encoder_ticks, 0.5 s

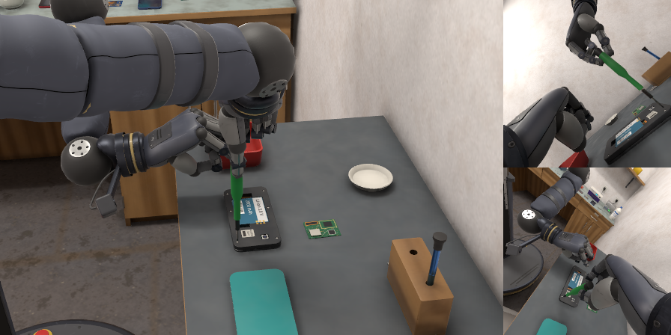R joints 56 52 -81 97 105 -56 -69, 439 -163 1025, -1 3 -100, -16 99 3, 3, tips 15 34 124, 16 57 125, 6 45 63, -10 43 56, -22 42 51. L joints 12 -3 -82 62 -85 -90 105, 429 -50 955, 84 25 -49, -51 3 -86, 0, tips 21 -44 80, 18 -48 125, 6 -43 74, -10 -40 67, -22 -39 60. Torso joints 923. Base. Camera 509 -868 1489, -6 83 -56, 100 7 -1
2687,2637,1128,3150,3237,1412,1265,3,15,34,124,16,57,125,6,45,63,-10,43,56,-22,42,51,2188,2017,1112,2753,1083,1019,3238,0,21,-44,80,18,-48,125,6,-43,74,-10,-40,67,-22,-39,60,923,0,0,2048

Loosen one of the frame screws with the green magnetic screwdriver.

2528,2723,1226,3358,2700,1603,2073,0,19,61,112,22,29,111,6,44,64,-11,43,56,-22,42,51,2187,2017,1112,2755,1082,1018,3236,0,21,-44,80,17,-48,124,6,-43,75,-10,-40,67,-22,-39,60,922,0,0,2048
